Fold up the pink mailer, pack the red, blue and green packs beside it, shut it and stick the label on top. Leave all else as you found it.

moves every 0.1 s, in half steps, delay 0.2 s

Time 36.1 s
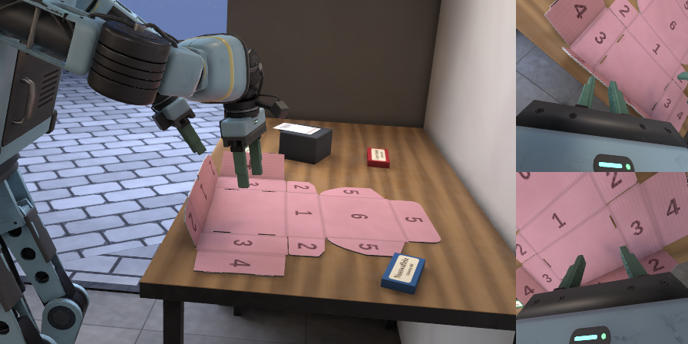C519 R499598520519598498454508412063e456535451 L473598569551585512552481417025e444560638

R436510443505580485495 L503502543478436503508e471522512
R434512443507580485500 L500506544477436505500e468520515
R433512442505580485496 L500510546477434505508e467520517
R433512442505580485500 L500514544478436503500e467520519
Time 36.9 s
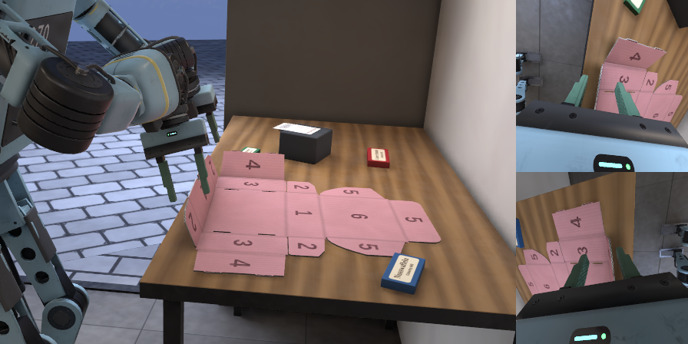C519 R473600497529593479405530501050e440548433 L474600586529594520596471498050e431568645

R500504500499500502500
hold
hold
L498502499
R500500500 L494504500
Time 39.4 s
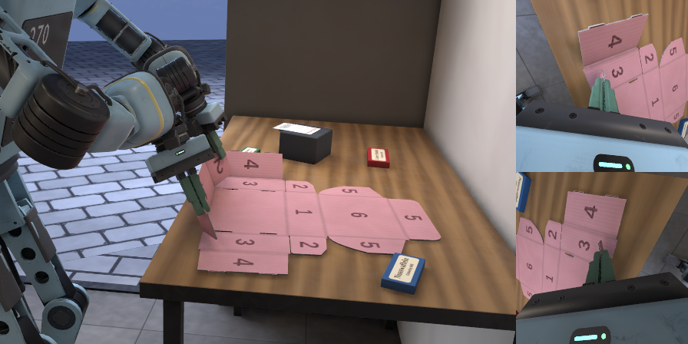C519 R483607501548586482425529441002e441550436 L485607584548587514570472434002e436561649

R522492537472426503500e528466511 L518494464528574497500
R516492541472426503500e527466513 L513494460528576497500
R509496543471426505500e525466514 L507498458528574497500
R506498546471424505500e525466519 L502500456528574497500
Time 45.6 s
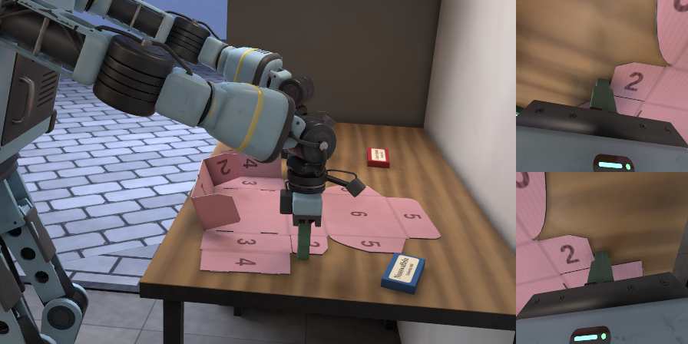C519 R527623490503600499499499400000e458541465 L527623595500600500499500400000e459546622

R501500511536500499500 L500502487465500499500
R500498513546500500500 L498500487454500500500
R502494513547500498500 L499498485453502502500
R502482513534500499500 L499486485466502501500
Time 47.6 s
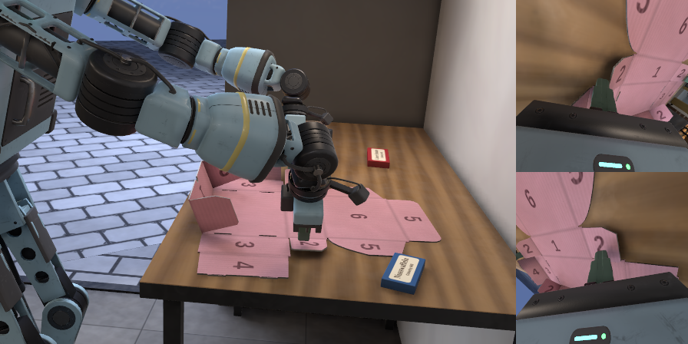C519 R527615499504589546500546411000e454544453 L527614586500589454499454411000e455549631

R500486546485500501500e517478525 L501484452513500500500
R501496549e513492532 L499496451
R500508551e510502535 L499506451502500501500
R500516546e507506538 L500514454
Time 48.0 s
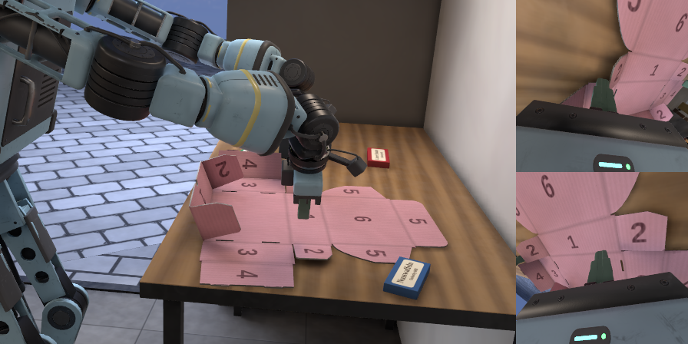C519 R527610509504593537499537407000e457540459 L527610576500593462499462407000e458546627

R500522540 L501522458
R500528538 L500528462
R500534534 L499532466
R500532527 L499532472
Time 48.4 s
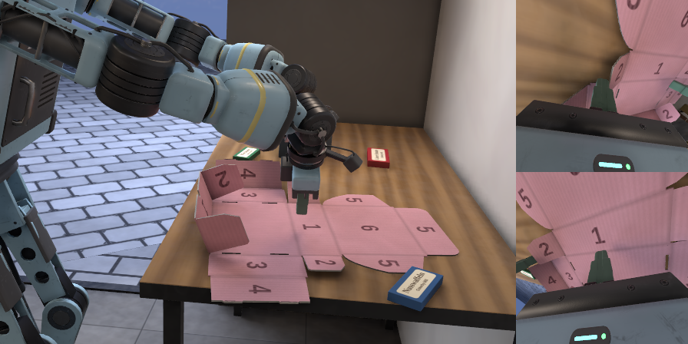C519 R527613519504593537499537407000e458542467 L527613566500593462499462407000e459547618

R500528519 L501528479
R499524515 L499524485
R501518509 L499516491
R501508504496500499500 L499506496504500499500
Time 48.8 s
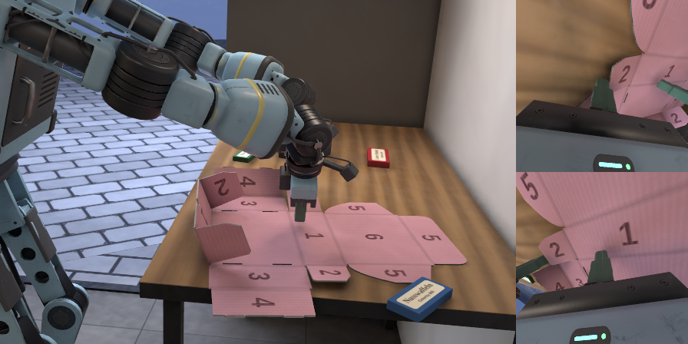C519 R527620524503593537499537407000e458545475 L527620561500593462499462407000e459549611

R500496500492500499500 L502496501508500501500
R499474496 L501474504
R501454490 L501456511
R500438475 L500440525
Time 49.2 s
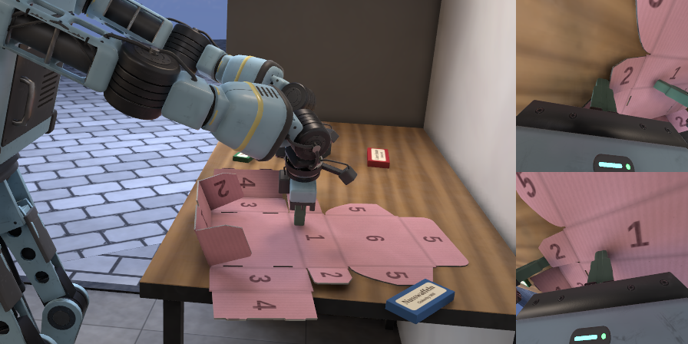C519 R527620525504594534500534406000e458544475 L527620560499594466500466406000e459548611

R498432460 L500432540
R502434437e499466426 L501436561e498472571
R500446430500494500517e496468436 L499446567500500500518e495474566
R500468454495472496500 L491464527506500500500
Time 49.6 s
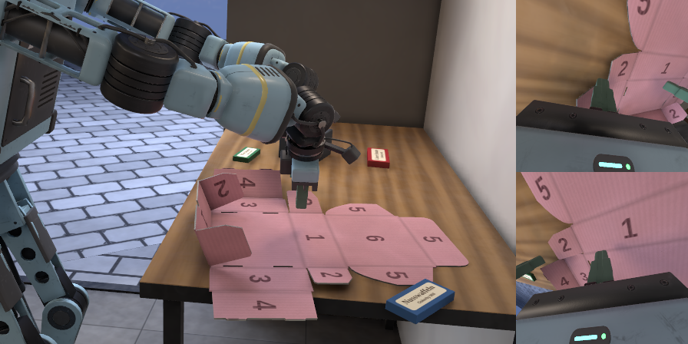C519 R527607518504594534500534406000e459537461 L527607567500594466499466406000e460543624

R500486487490446492531 L483478474513500500529
R501496504489432490500 L478488446515500501500
R503496503487430489520 L476488446515500501523
R503494503487430489500 L470490450516500501500
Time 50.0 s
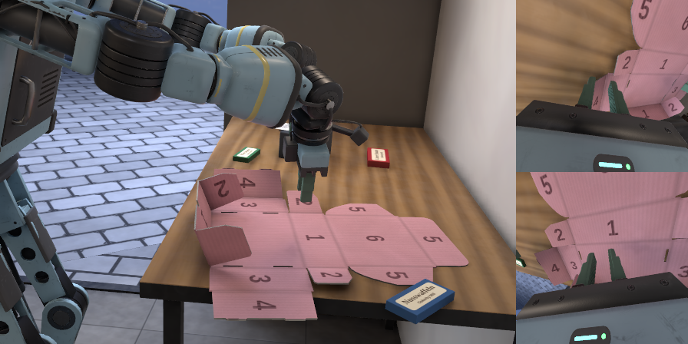C519 R527601510498596528532527409033e460534462 L523599567500596473500473404037e460541626

R501496504487432489520 L464496457516500501522
R503496503487432489500 L458500461515500499500
R505494504487430489519 L455504462515500499522
R506494502487430487500e506482525 L452506466515500501500
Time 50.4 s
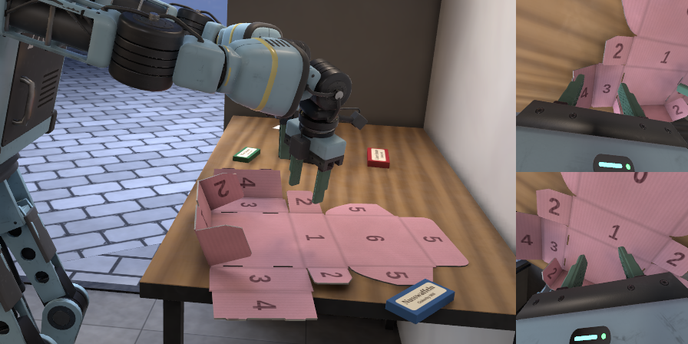C519 R528600511494598518571516431067e462532471 L517598559500599483500483401073e462540621

R504496501487432487519 L448508466515500501523
R506494502487432489500 L445508467515500501500e504500480
R505496504489436490500 L450508471515502501500
R505498504494460494500 L472504482
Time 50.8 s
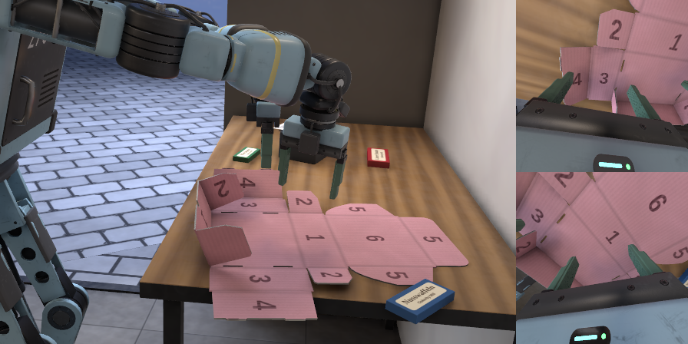C519 R529599511497600505597504475100e463529475 L506600551500600495500495400110e462541617

hold
L498500499
R500500500500500500500
hold
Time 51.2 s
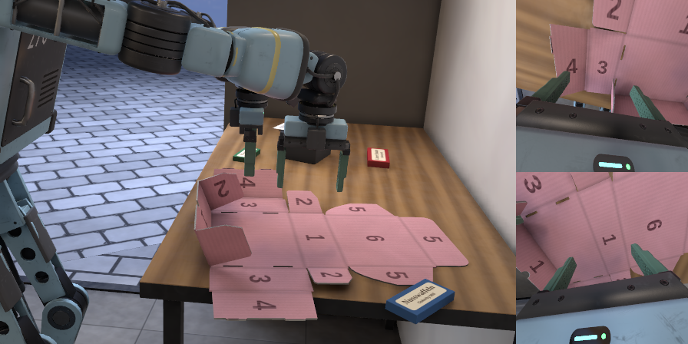C519 R530598512500600500600500499100e463528476 L501600548500600500499500400110e462541615

R496504494 L503498503500500500480
R481530475500498500500 L512488523
R462558454500494500500 L522480547500500500460
R453574445500490500500 L533488572
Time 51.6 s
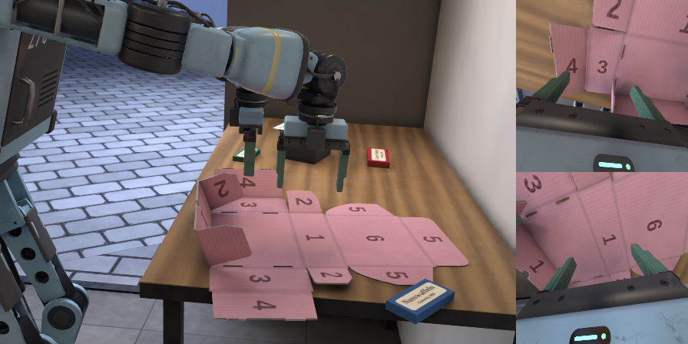C519 R529599511500600500600500500100e463529472 L501600549500600500499500400100e462540616

R456572448500490500500e479528434 L539502586502500501466
R469564465e484522465 L542510591
R485554482500498500500 L544510592500502500469
R494548494 L544512596
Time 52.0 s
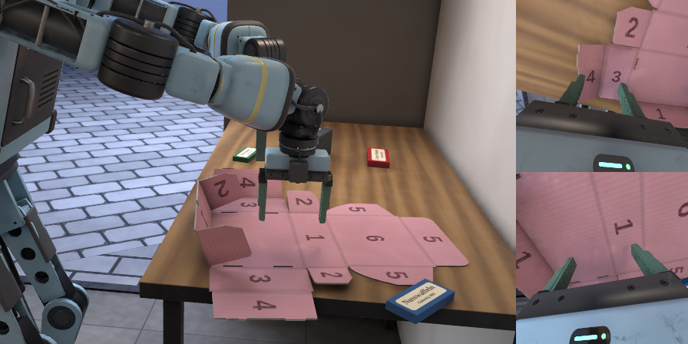C519 R520614500500600500600500506100e458536459 L509598565500600500499500400046e461538626

R496544501 L542514596500500500470
R497526516 L542510591500500500500e493488529
R491516529499502502500 L539510586e497488522
R487516540 L528508555
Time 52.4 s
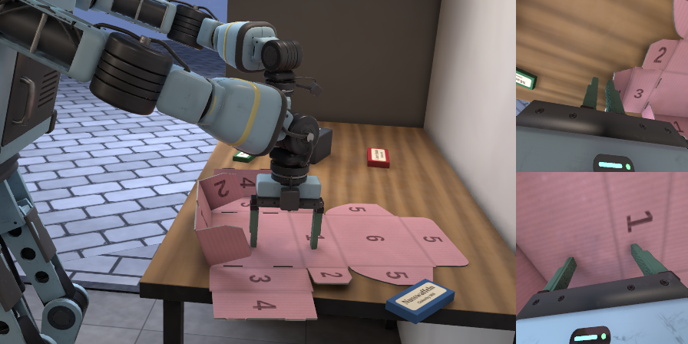C519 R519622499501600500600499506100e457540461 L518600585500600500498500400001e459537634

R483516545501502503500
R481516546501502503500
R481516544501502503500
R483516547501502503500
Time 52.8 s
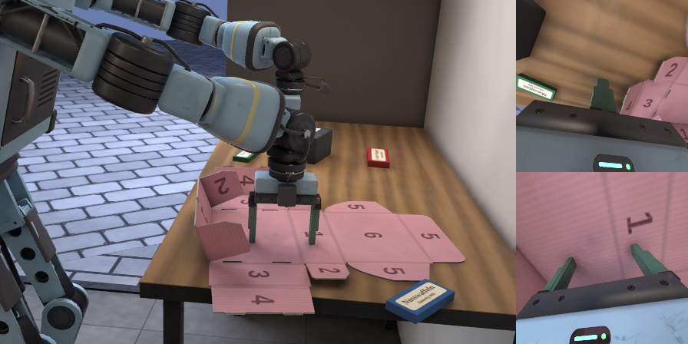C519 R517622506501600499600499504100e458540464 L522602595500600500498500400000e458536636

R483516547
R483518547499502502500
R485518546
R483518547501502503500
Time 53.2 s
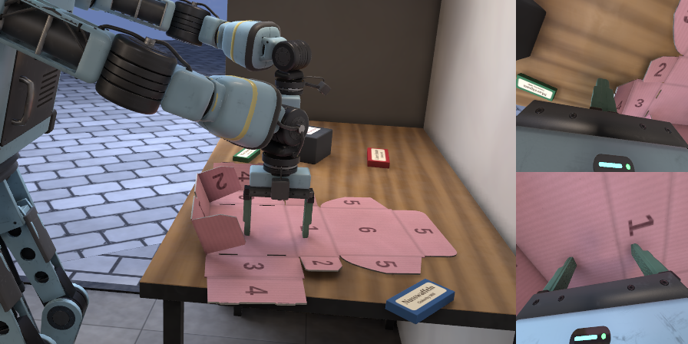C519 R515622514501600499600499502100e459541468 L522602595500600500498500400000e458536636

R483518545501502503500
R483518545501502503500
R483518545501502503500
R481518546501502503500e501506530
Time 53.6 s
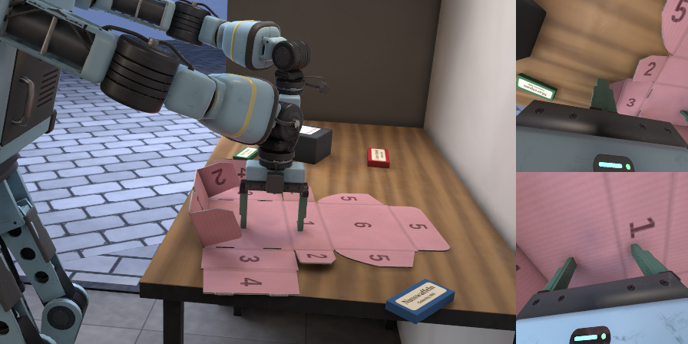C519 R513622521501600499600499500100e459541473 L522602594500600500498500400000e458536636

R481518546501502503500
R483518547501502503500
R482514542501502503500
R486494531
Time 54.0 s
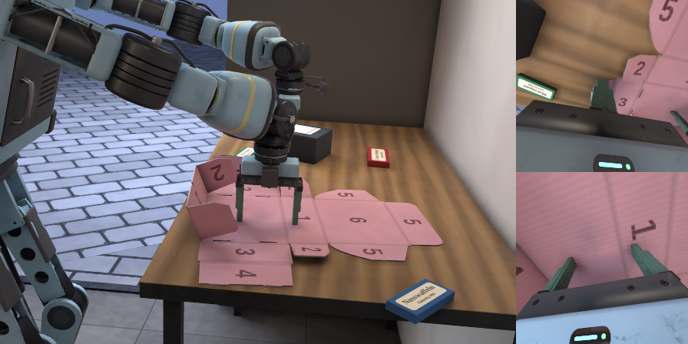C519 R511622528501600499600499498100e459541478 L522602594500600500498500400000e458536636

R494470511501506503479
R519456473500534500500 L502508501
R539460437500566500467 L500520500
R543474421501580503500e502482463 L498530499
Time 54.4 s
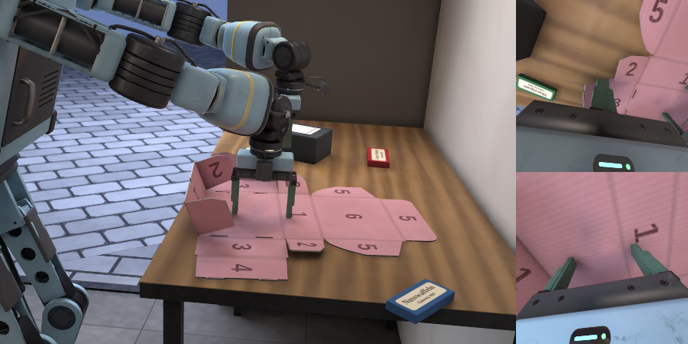C519 R510618533501600500600499492086e460539476 L523602595500600500498500400000e458537636

R540480416499582502474e500482460 L500528500
R529490413498582499500 L500528500
R515506408500582500474 L498530499
R512510405500584500500 L498526499
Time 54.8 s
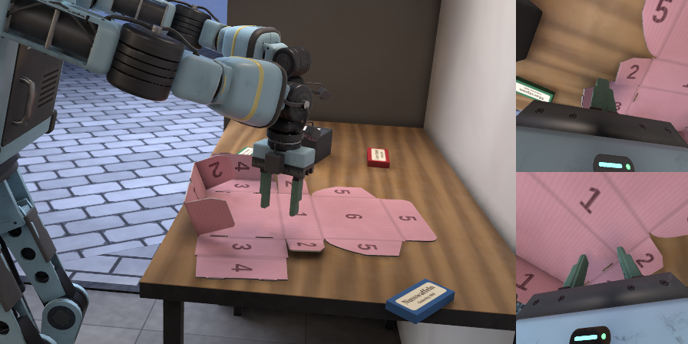C519 R518613515500600500578500438040e460536467 L523607595500600500498500400000e458539634

R510512406499582502475 L498526499
R510512406497582501500e486500453 L500528500
R510512411498576499500e486498458 L500524500
R505508445500548500500 L500514500
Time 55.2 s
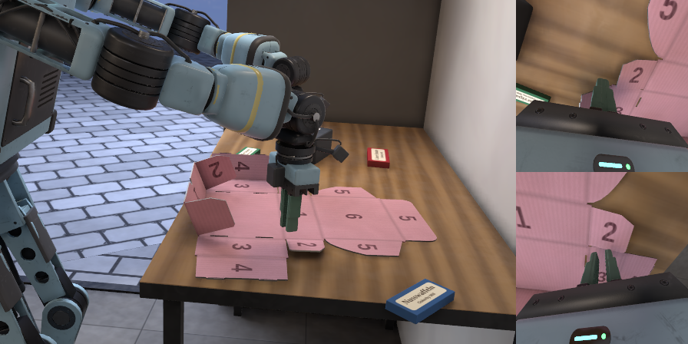C519 R521614495500600500527500404000e457537455 L523613595500600500498500400000e458542632

R502504482500518500500
hold
hold
L498502499
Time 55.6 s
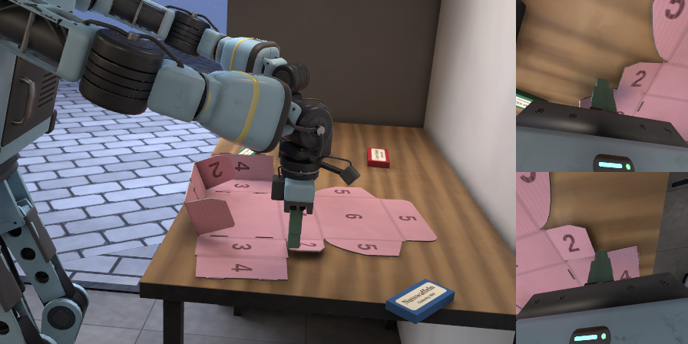C519 R522616485500600500497500400000e456537452 L523615595500600500498500400000e458542632

hold
R506506496502496501500 L499506496492498499500
R520514490506492500500 L497516491477494501500
R522524490508492501500 L496524486468492500500
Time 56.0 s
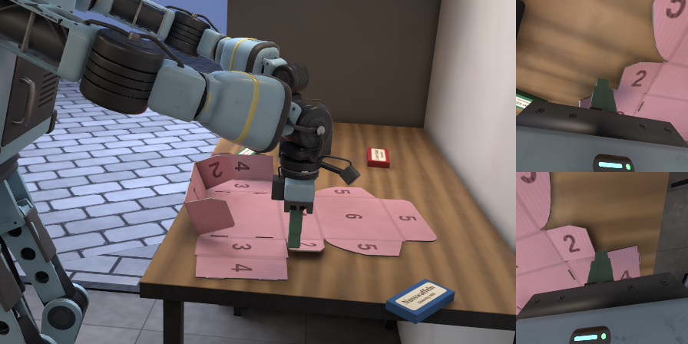C519 R522616485500600500498500400000e456538453 L523615594500600499498499400000e457543632

R511532497508496501500 L499526485468496500500
R503530505509500499500 L501522485475500500500
R499520508511500499500 L500516487482500498500
R501510511511500499500 L499508483488500498500
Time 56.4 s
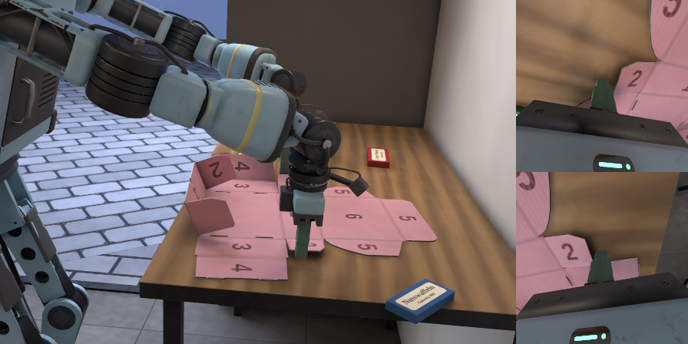C519 R526622484500600507502507400000e456541458 L522621591500597476502476403000e454548634

R501502517509500499500 L498502480492500499500
R498494518515500501500 L501494479494500500500
R498484514527500502500 L501486484492500499500
R499474516534500500500 L500478481489500501500
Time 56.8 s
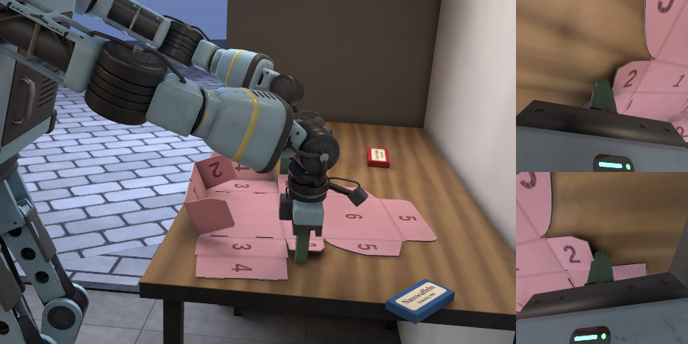C519 R526623487500599513502513401000e456543457 L522621588501595469502469405000e453549634

R499464521535500501500 L499474479487500500500
R500460527529500501500 L500470475487500500500
R500464532519500500500 L499468470489500501500e503490505
R501472523509500499500 L499474477492502499500
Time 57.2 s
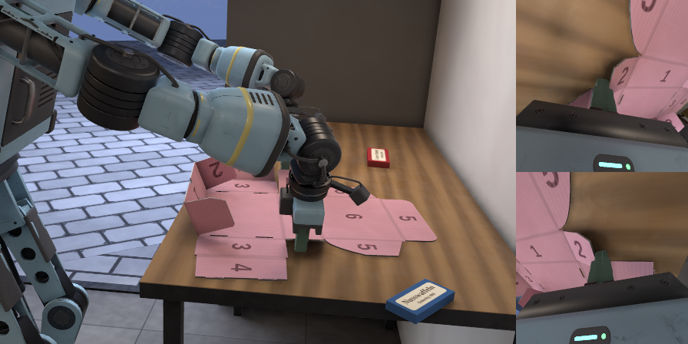C519 R525616490499593536502536407000e454543452 L522616585501592462502462408000e453549636

R501486511
L501498498
R500500500
hold
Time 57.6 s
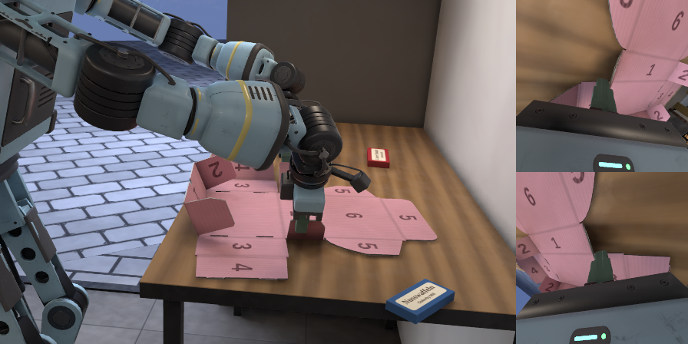C519 R525611494500591542502542409000e453543451 L522612581501591458501458409000e453548636

hold
R498496518 L499492483
R498490539 L499486464
R499490548496500501500e512488521 L500486454506500502500
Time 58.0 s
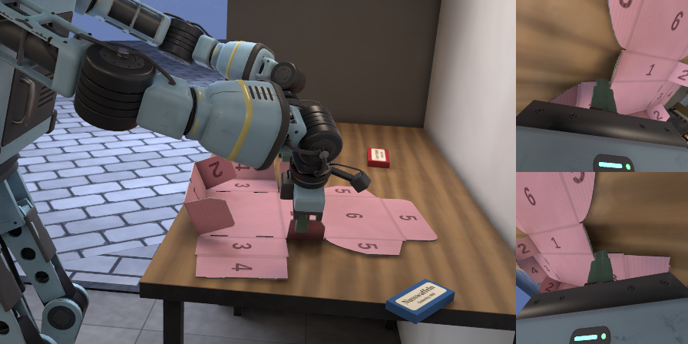C519 R525611494499591542502542409000e453543451 L522612581501591458502458409000e453548636

R500498546489500501500e515488526 L500496456510498501500
R502502547e512494529 L503500453508500501500
R497510549 L501510452
R500514546 L503514453
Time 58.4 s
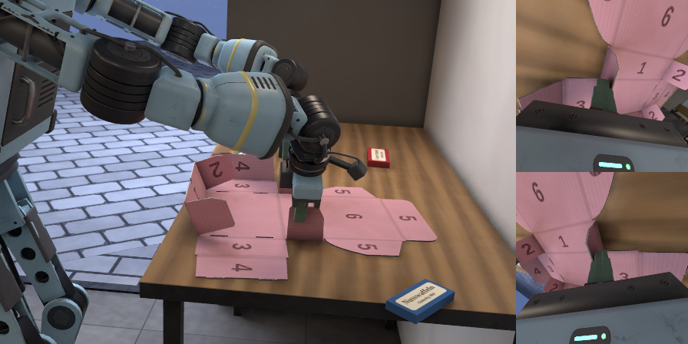C519 R525610504499593538502538407000e456541456 L522609571501592462502462408000e457546629

R499524542 L502522456
R498530537 L500530462
R500534534 L500534466
R500532527 L500532473
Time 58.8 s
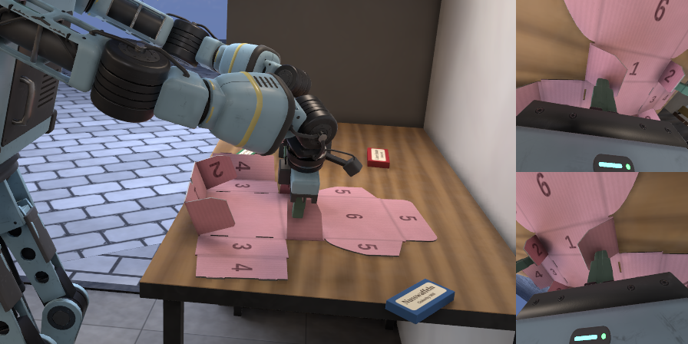C519 R525614514499593538502538407000e457543464 L523613561500593463502463407000e458548620

R499528521 L501528479
R499524515 L501522485
R499518510498500499500 L499516489
R500510506496500501500 L500510494503500499500
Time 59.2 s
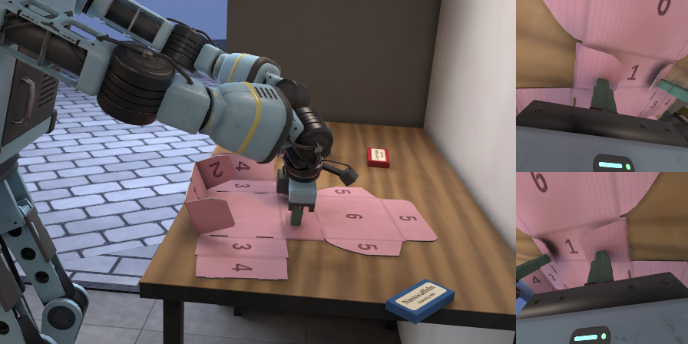C519 R525620519499593538502538407000e457545471 L523620556500593463502463407000e458550613

R500504506493500502500 L500504494506500500500
R499484502 L499484497
R499460496 L499460504
R501436477 L501438523e505474548
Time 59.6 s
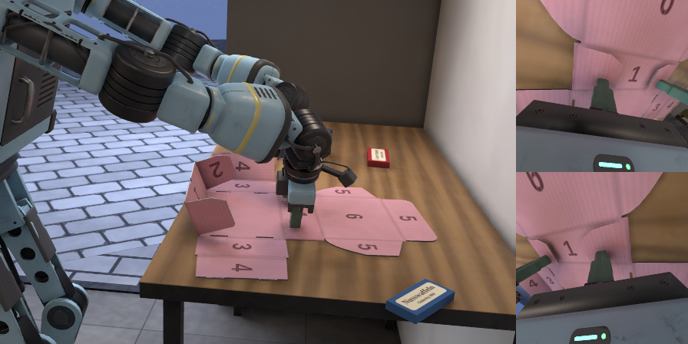C519 R525620519499594533501533406000e458545472 L523620556501594466502466406000e459549613

R501426458 L501428542e504468560
R502434437 L498436563e497472568
R502448429500494500517 L497448566500500500518
R503466453496470494500e502474475 L491462527506500500500
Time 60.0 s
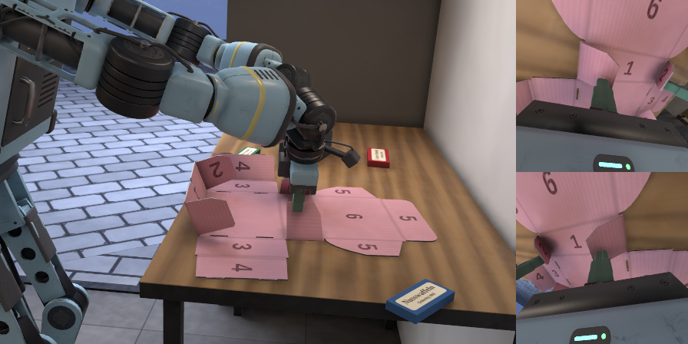C519 R525606511500594534502534406000e457539459 L523605564501594466502466406000e459544625

R502484488492444491529e509478518 L483478474512500502533
R501496503489434488500e515484537 L480488445516500503500
R501498503489432488519 L478488446516500501523
R501496503487430487500 L470490450515500499500
